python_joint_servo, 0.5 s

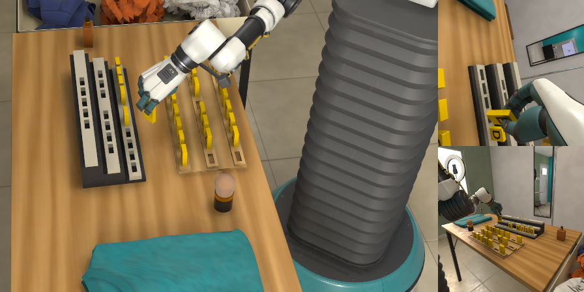R joints 1 21 93 -12 -60 12, 441 -448 127, -5 -43 -90, 98 -19 3, 6, tips 15 36 124, 24 58 125, 6 57 126, -10 43 56, -22 42 51. Torso joints 448. Base. Camera 1541 267 1322, -64 -30 -71, -48 87 6
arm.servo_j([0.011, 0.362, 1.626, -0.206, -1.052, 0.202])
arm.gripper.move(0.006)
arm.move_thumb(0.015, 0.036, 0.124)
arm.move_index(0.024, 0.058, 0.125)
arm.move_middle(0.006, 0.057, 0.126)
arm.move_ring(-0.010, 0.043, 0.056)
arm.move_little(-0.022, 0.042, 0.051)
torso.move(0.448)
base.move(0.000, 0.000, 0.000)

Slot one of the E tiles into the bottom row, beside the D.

arm.servo_j([0.315, 0.282, 1.056, -0.542, -1.134, 0.755])
arm.gripper.move(0.000)
arm.move_thumb(0.017, 0.049, 0.120)
arm.move_index(0.023, 0.052, 0.123)
arm.move_middle(0.006, 0.051, 0.123)
arm.move_little(-0.021, 0.041, 0.052)
